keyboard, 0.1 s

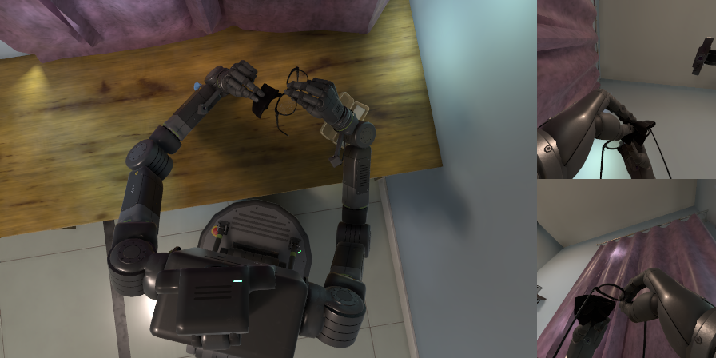R 43 948 303, -91 2 41, 3 -99 12, 0, tips 15 42 123, 22 55 124, 6 56 124, -10 43 56, -22 42 51. L -37 964 300, 76 -35 -54, 25 93 -25, 0, tips 13 -37 126, 26 -48 125, 8 -51 128, -10 -43 56, -22 -42 51. Base. Camera 1313, -1 100 10, 100 1 0

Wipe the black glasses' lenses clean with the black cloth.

R> r4 s1 k1 e1 j4 L> d4 r5 s3 k5 q1 l2
